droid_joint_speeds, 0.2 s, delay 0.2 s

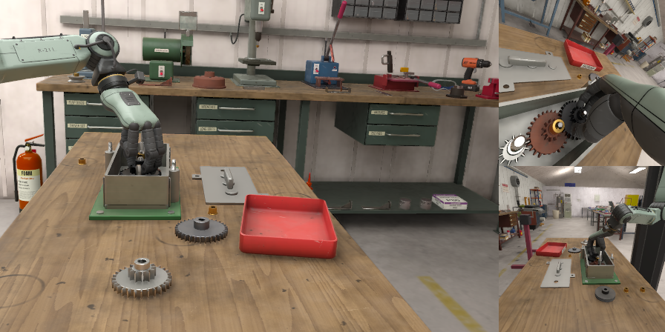R joints 39 7 89 -37 -92 82, 366 -381 66, 0 0 -100, -55 -84 0, 35, tips 20 28 148, 30 84 149, 8 81 150, -13 50 72. Torso joints 833. Base. Camera -639 -775 364, 95 15 -26, 17 -98 6

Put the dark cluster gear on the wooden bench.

[0.00, 0.00, 0.06, 0.00, -0.04, -0.03, 0.83, 0.003, 0.013, -0.002, -0.002, -0.006, 0.000, 0.002, -0.005, -0.005, 0.000, 0.005, -0.007, 0.000, 0.000, 0.000, 0.00]
